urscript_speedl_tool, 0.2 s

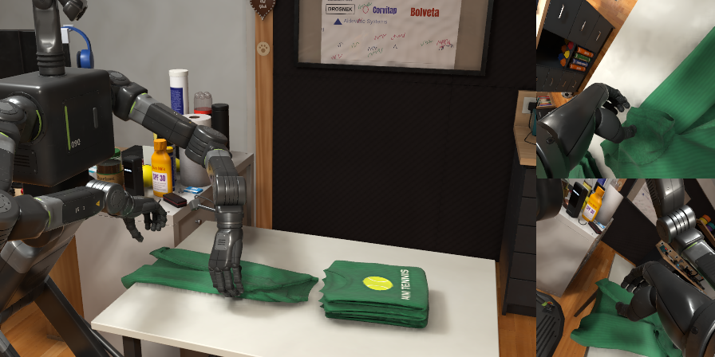R -313 617 1401, 12 95 29, 38 -32 87, 29, tips 15 25 124, 21 69 125, 4 69 125, -13 70 122, -28 71 109. L -83 691 1267, 31 92 23, 40 -34 85, 36, tips 15 -21 125, 21 -72 126, 4 -73 125, -13 -73 122, -28 -75 109. Base. Camera 1531, 0 32 95, 100 0 0

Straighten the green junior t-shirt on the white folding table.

speedl(in_tool([0.000, 0.000, 0.000, 0.00, 0.00, 0.00]), a=5) # right
rq_move(177) # right
set_thumb([0.000, 0.000, 0.000]) # right
set_index([0.000, 0.000, 0.000]) # right
set_middle([0.000, 0.000, 0.000]) # right
set_ring([0.000, 0.000, 0.000]) # right
set_little([0.000, 0.000, 0.000]) # right
speedl(in_tool([0.004, -0.014, 0.023, 0.00, 0.00, 0.00]), a=5) # left
rq_move(157) # left
set_thumb([0.000, 0.000, 0.000]) # left
set_index([0.000, 0.000, 0.000]) # left
set_middle([0.000, 0.000, 0.000]) # left
set_ring([0.000, 0.000, 0.000]) # left
set_little([0.000, 0.000, 0.000]) # left
set_base([0.000, 0.000, 0.00])
